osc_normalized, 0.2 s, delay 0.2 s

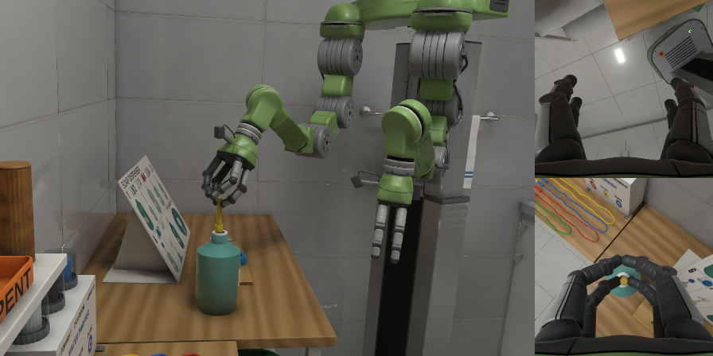R 595 99 1045, 54 21 -82, 35 -93 0, 0, tips 18 -8 145, 18 5 143, -18 12 146, -18 -11 146. L 318 352 986, 8 0 -100, -67 -74 -5, 126, tips 18 74 147, 18 -74 147, -18 -74 147, -18 74 147. Base. Camera 991 1092 1308, -46 -87 -20, -89 46 5

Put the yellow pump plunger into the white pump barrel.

[0.001, 0.000, -0.045, 0.000, 0.000, 0.000, 0.94, 0.000, -0.049, 0.012, 0.000, 0.058, 0.018, 0.000, 0.061, 0.018, 0.000, -0.056, 0.019, 0.000, 0.000, 0.000, 0.000, 0.000, 0.000, -1.00, 0.000, 0.000, 0.000, 0.000, 0.000, 0.000, 0.000, 0.000, 0.000, 0.000, 0.000, 0.000, 0.000, 0.000, 0.000]
